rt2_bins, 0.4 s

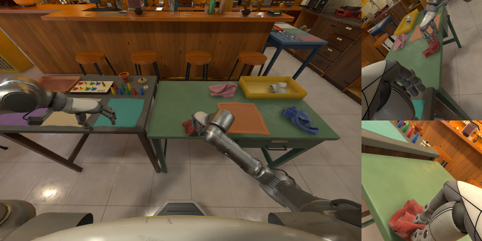R 541 -85 860, 9 6 -99, 88 46 11, 3, tips 16 37 136, 25 55 136, 7 58 136, -11 52 130. L 451 342 1003, 0 1 -100, -50 87 0, 71, tips 12 -8 134, 25 -94 136, 6 -95 135, -12 -95 131. Base. Head 0 50. Camera 131 1 1415, 64 0 -77, 0 -100 0

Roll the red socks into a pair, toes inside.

0 139 134 129 103 172 133 255 128 128 128 128 128 128 128 128 128 128 128 128 128 128 128 128 128 128 81 128 128 128 128 128 128 128 128 128 128 128 128 128 128 128 128 128
